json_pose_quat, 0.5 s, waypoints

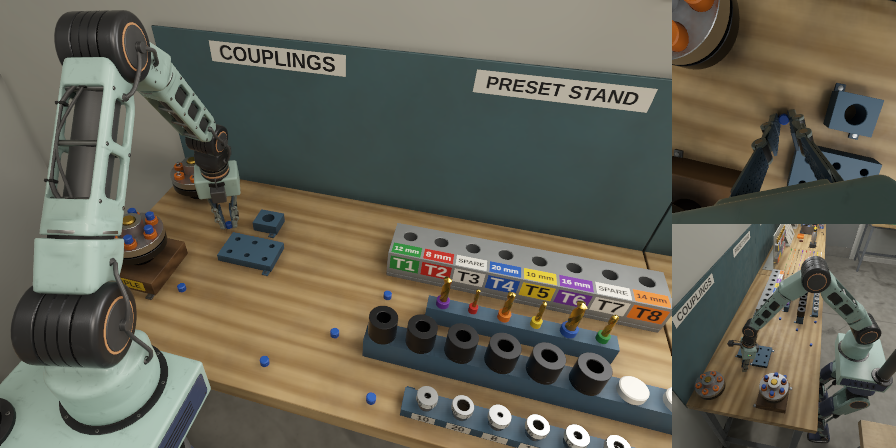R 564 107 25, 18 9 -98, 44 -90 0, 17. Base. Camera -225 -414 797, 72 21 -66, 28 -96 -1
{"arm": {"position": [0.564, 0.107, 0.025], "rotation": [0.024, -0.968, -0.227, -0.101], "gripper": 0.017}, "base": [0.000, 0.000, 0.000]}

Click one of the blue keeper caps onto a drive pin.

{"arm": {"position": [0.647, 0.199, 0.133], "gripper": 0.000}}
